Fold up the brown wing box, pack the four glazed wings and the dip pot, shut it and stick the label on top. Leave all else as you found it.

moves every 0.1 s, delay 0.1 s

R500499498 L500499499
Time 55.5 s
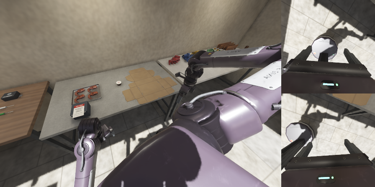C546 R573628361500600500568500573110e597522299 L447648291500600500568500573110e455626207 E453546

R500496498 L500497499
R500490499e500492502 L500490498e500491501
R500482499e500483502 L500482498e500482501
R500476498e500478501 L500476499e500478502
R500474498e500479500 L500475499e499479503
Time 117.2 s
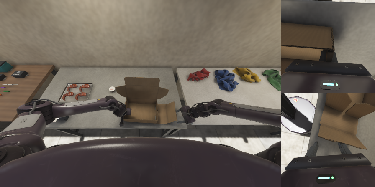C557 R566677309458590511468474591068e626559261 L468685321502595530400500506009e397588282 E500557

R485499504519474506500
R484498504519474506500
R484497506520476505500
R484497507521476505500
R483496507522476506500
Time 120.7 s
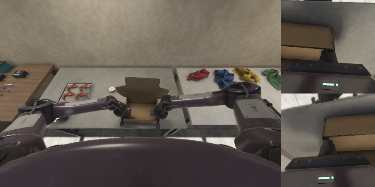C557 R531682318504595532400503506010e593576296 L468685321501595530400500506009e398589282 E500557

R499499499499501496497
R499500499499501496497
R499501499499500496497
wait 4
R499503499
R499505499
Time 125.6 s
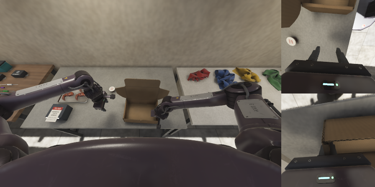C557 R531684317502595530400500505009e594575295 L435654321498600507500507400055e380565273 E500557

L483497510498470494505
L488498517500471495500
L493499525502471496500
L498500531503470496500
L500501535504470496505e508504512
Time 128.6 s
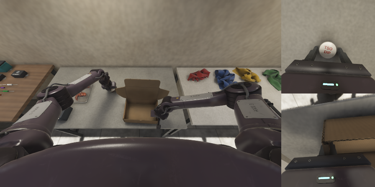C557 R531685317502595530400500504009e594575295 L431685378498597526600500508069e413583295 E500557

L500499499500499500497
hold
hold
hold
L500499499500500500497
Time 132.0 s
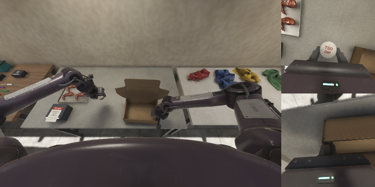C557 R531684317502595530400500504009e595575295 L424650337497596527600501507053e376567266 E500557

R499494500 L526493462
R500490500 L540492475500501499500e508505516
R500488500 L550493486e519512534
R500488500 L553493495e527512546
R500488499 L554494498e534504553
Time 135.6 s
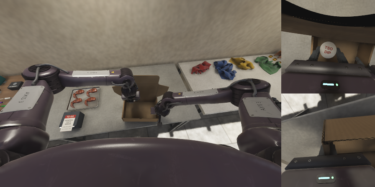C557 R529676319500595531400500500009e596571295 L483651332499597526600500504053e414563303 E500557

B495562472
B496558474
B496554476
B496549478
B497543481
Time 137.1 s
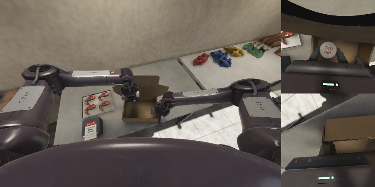C557 R529676319500595531400500500009e596571295 L483651332499597526600500504053e414563303 E500557

R499503501 L499508500
R499507503 L499519502
R499511505 L499528504
R498513506 L499533505
R498512505 L498535504
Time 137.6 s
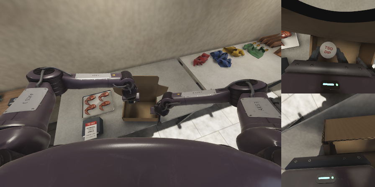C557 R529679321500595531400500500009e595573295 L483659334498597526600501504053e415567303 E500557

R499510503 L498533504e505513498
R499507500 L499529503e506510499
R500504499 L499525501
R500502499 L499522501
L500520501
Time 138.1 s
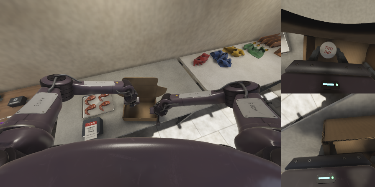C557 R529685322499595531400500500009e593575295 L482677336498597526600501504053e419575301 E500557

L500516501
R500502499501500500517 L500511500
L500505500
hold
hold
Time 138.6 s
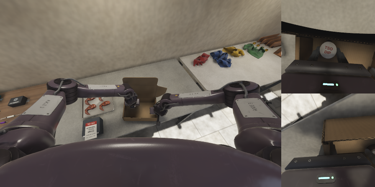C557 R529685323500595530400500500013e593575296 L482684338498596526600500504053e421578301 E500557

hold
hold
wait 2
R501488495501500499503
R501474490501500499507
R500460486
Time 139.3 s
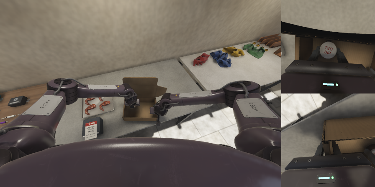C557 R529683322500595530400500499026e593574296 L482684337499596526600500504053e421578301 E500557

R502453484501500500512e512480499
R504455486498506502500
R508463491495514504507
R512476496493522506500
R515487501491527508504
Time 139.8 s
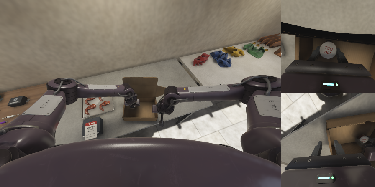C557 R531660315499596528400497509041e601565294 L482684338499596526600500504053e421578301 E500557

R516492503490529509500
R515493504490530509504
R514493503490529509500
R514492504491529509503e513495486
R514492504491530509500e513493486
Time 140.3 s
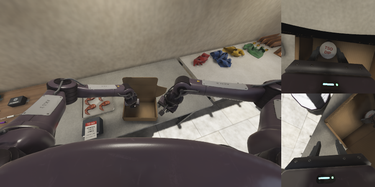C557 R539655317493599511421488561049e610563286 L482684337499596526600500504053e420578301 E500557

R514492504490529509504
R514492504490529509500
R514492505491529509504
R513492506492529509500
R512493507494529510503
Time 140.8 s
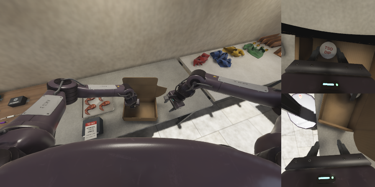C557 R547651319479598501469493595060e617561277 L482684337498596526600501504053e420578301 E500557

R511495510498530511500
R511496513502530511504
R510496516506529511500
R510497517507529510503
R511497517507529510500
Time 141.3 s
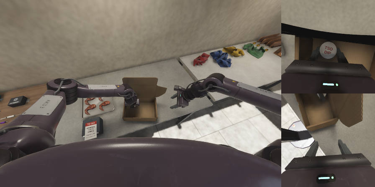C557 R553649326463592516527494596067e625559262 L482684338498596526600501504053e420578301 E500557

R511497518508530511503
R512497517508530511500
R513496517507529510504
R512496518507529510500
R511497520507528510500
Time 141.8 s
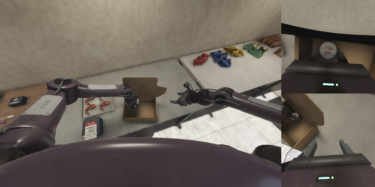C557 R560647336464580549576494565077e628557250 L482684338498596526600501504053e420578301 E500557

R504499529506521508500
R495500539504513505500e492515527
R488501541502506502500e488515535
R486501534
R486501507
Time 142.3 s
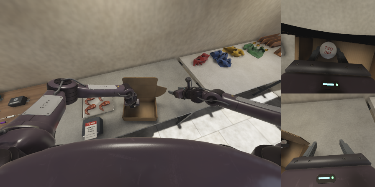C557 R561647354475571566593500536077e625562259 L482684338498596526600501504053e420578301 E500557

R488499481
R492499468
R493500467
R490500469502500501500
R484500471503500501500 L499502498
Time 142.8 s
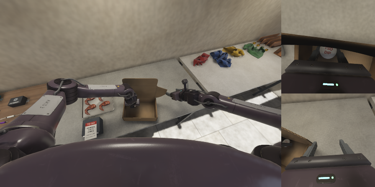C557 R556647347475571566594500535077e626563257 L482684338498596526600501504053e420578301 E500557

R479500474504499502500 L499502498500500499500
R474499478506497503500
R472498487507489503500
R471497496506479503500 L499501499
R473496505505474503500
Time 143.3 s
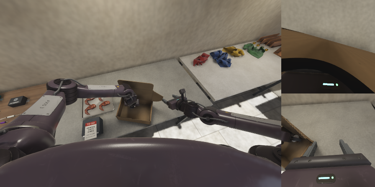C557 R546647335468564570591500541077e626564253 L482685338499596526600500504053e420579301 E500557

R474495510504472504500
R474495512504471504500e494503519
R472494511503471504500e491504526
R472494510502471505500
R473494508502471505490
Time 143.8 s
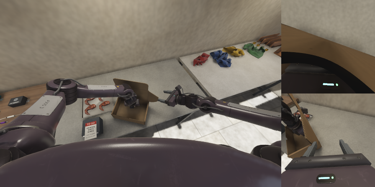C557 R533646340433556549559500581077e624565260 L482685337499596526600500504054e419579301 E500557

R474495505502471503500
R473494504501472503460
R472493504500475502460
R473493506500478500460
R485495506500485500468
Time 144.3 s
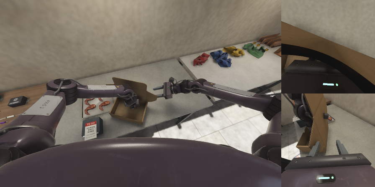C557 R519643343414550508509500600047e614568278 L482685337499597526600500504053e420579300 E500557

R497497506500491500500
R503499503
hold
R500499499
hold
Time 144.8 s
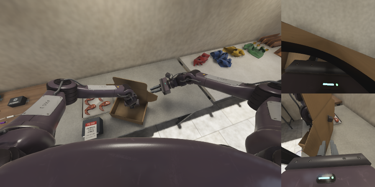C557 R517642345414550494493500600015e607567287 L482685337499596526600500504053e420579300 E500557

hold
hold
R510493501 L497496497
R523486503 L494493495500501500500
R534481506500501500500 L486494498500505500500e488490500
R540480507500504499511 L478496501500509500500
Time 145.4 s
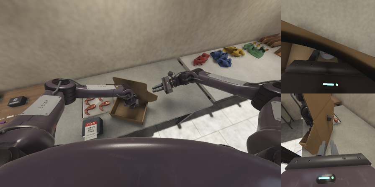C557 R522639347414550494494500600015e609565285 L481684336499597526600500503053e418578300 E500557

R539488509499513497500e518489480 L472497505500511500500
R533499509497522496523 L471499506500512500500
R527507507496528495500 L474501506500512500500
R524510507497530494534 L479503506500510500500
R524511508497530494500 L487504505
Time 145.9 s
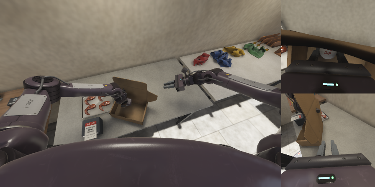C557 R541635352419555518524503597025e620560272 L468683338504597525599500483053e407571297 E500557

R525512508497530495522 L496504503
R526512507497530495500 L500503500
R526512506496530494511
R526511505496530494500
R525511505497528494505e500499500 L499500499500501500513
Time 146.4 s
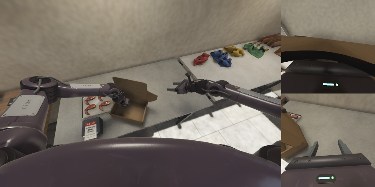C557 R555642357447565554573504568073e625561260 L464684340505597525598500479053e406572297 E500557

R520509503498523495500
R515505502499517497500
R508503500499509498500
hold
hold
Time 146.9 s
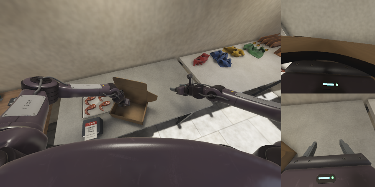C557 R566647359475571566593500536078e625561260 L465685340505597525598500478066e406572297 E500557

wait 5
L499498499
hold
hold
hold
L499488497
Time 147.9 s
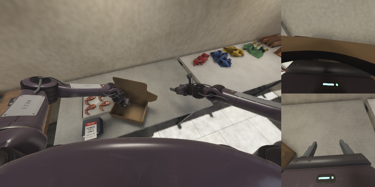C557 R566647359475571566593500536078e625561260 L465685340505597525598500478066e406572297 E500557

L498474494e491485500
L497463493e487478499
L496457491500499500496e485479496
L493455489e482478493
L486460487499501500484e479479489
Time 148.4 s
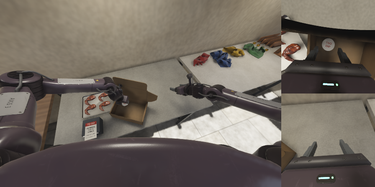C557 R566647359475571566593500536078e625561260 L463667337506597526598500479066e400563295 E500557

L473475484498502500500e476484482
L463492481497502501490
L463508482497502501500
L470519486497501500496
L483528491498501500500
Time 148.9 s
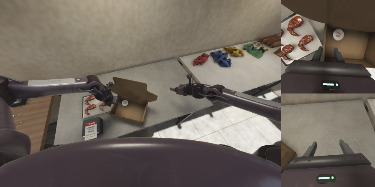C557 R566647359475571566593500536078e625561260 L448661329506598521597500476036e387556285 E500557

L495532497
L500531499e511513509
L500526500
L500519499
L499513498
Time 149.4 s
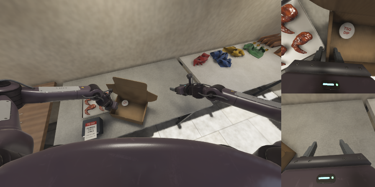C557 R566647359475571566593500536078e625561260 L445677327505598520597500475036e388563285 E500557

L499506499
hold
hold
L500499499500500500464
hold
hold
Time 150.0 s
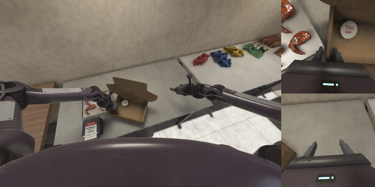C557 R566647359475571566593500536078e625561260 L445680327505598520597500475036e389565285 E500557

hold
hold
hold
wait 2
L504498498500498500500
L509497496500496500500
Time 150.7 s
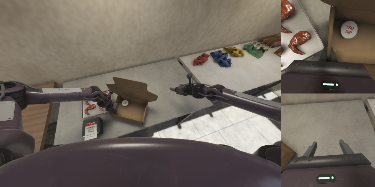C557 R566647359475571566593500536078e625561260 L445680327505598520597500475009e389565285 E500557

L515497493501495500500
L520498491501493500500
L523498490500492499500
L522498491500493499500e514505511
L522499490500493499500
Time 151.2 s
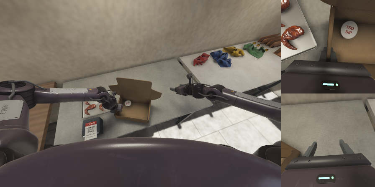C557 R566647359475571566593500536078e625561260 L454679324502598521599501486009e393568289 E500557

L521499490500492499500
R499499499 L521500490500493499500
L519501492501494499500
L511503494501496499500
L503503498
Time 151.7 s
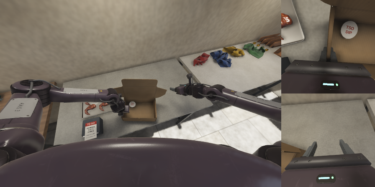C557 R566647359475571566593500536078e625561260 L466679319500598521600500500009e401572293 E500557

L499503499
hold
hold
R489501498500501500500
R479502494
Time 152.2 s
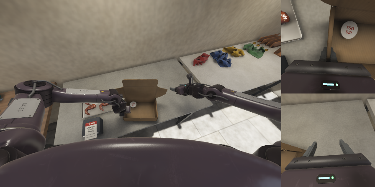C557 R566647359475571566593500536078e625561260 L467680319500598521600500501009e402573294 E500557

R479501486
R484500477
R490500471
R493499470
R492499471
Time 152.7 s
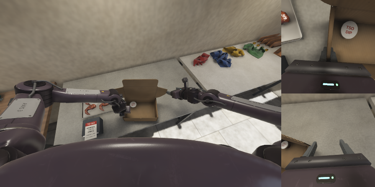C557 R557647350476571566594500535078e625562259 L467680319500598521600500501009e402573294 E500557

R489500472501500501500
R485500473503500502500
R481500476505499502500
R476499481506495502500
R474498488507490503500
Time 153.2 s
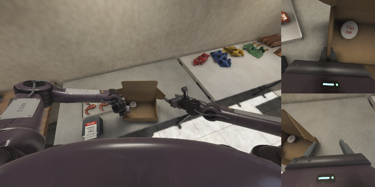C557 R551648336474567569594500535077e627562253 L467680320500598521600499501009e401573294 E500557

R475498496506483503500
R478497503505477503500
R479495508504474503500e497497512
R479495511503473503500
R478495511503473503500
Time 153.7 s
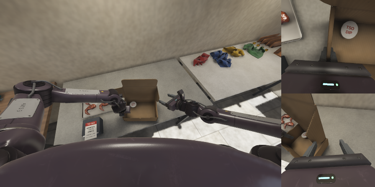C557 R539647335448558562577500564077e626563255 L467680320501598521600499501009e401573294 E500557

R477496509502474504497
R476495509502474504500 L499503499
R475495508502473503487
R476495506501473503500
R476494505500475502460
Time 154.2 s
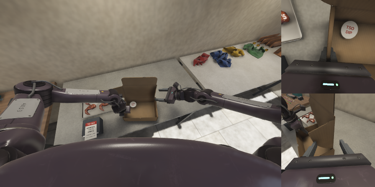C557 R527645340420552530535500594074e621566268 L467680320501598521600499502009e401573294 E500557

R476493507500478501460
R476493508500481501464
R485496507500487500500
R496498506500492500500
R501499503
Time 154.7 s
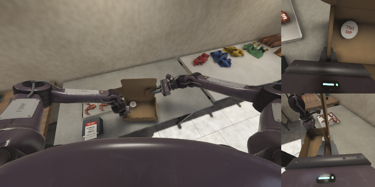C557 R517642345413550498497500600015e609566285 L467680319501598521600498502009e401573293 E500557

hold
hold
hold
L499501499
L499500499500500501521
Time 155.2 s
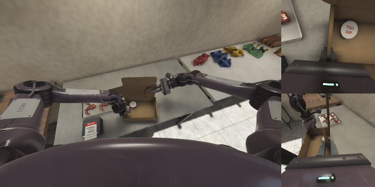C557 R517642346413550495494500600015e608566287 L467680319501598521600499502009e402573293 E500557

hold
hold
hold
hold
L499499499
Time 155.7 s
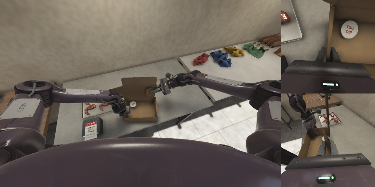C557 R517642346413550495494500600015e608566287 L467680319500598521600500502029e402573293 E500557

L499499499500500500504
L500497499
R500500499500500500492 L500494499
R500500499500500500492 L499484500
R499499498500500500492 L499474500500501500505e497486503
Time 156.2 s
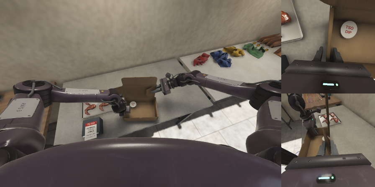C557 R517642346413550495494500600015e608566287 L467678319500598521600500502034e402573293 E500557

L499463500e495481503
L497456499500502500500e492479500
R500499499 L485461499500507501500
L471472499499513501504
L460484499499517500500
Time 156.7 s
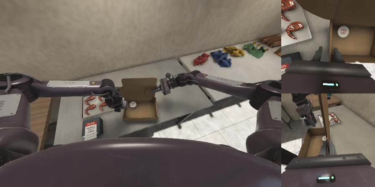C557 R517642345413550495494500600008e607566287 L462658319501598521600500493043e395563292 E500557

L454492500499520500500
L452496499499521501500
L453496500499522501505
L454498502498523500500e480489467
L456501506498525501500e488490478
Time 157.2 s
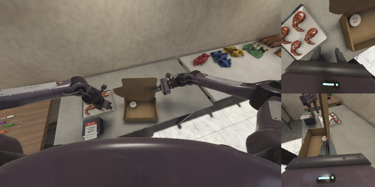C557 R517642346413550495494500600008e608566287 L438654320508598517590500456048e377555271 E500557

L466509516499527501500
L477517526499528501505
L486523533499529502500
L492524535500528502500
L496520529500522502500
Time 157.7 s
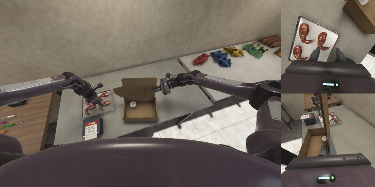C557 R517642346414550495494500600008e608566287 L423663333513599508556500417053e377554272 E500557

L497513520500516501500
L499506509
L500501501501502500500
hold
L499499499
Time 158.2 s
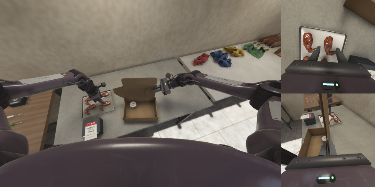C557 R517642345414550495494500600008e608566286 L422668340514599506538500408053e384557281 E500557

hold
hold
R501499499 L501500499
hold
L501499499
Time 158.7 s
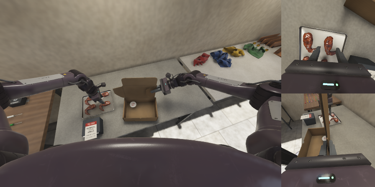C557 R517642345413550495494500600008e608566287 L422668340513599506539500408053e384557281 E500557

hold
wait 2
L501508498500502501500
L501518497500504501500
L501525497500505500500e511510511
L501527497500504500500
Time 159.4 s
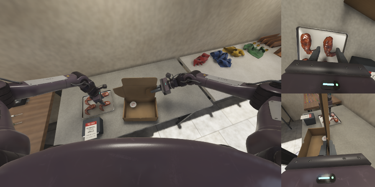C557 R517642345414550495494500600008e608566287 L422674340513599505535500406053e385559282 E500557

L500525498500502500500
L500522498
L500516499
L501511499
L500505499
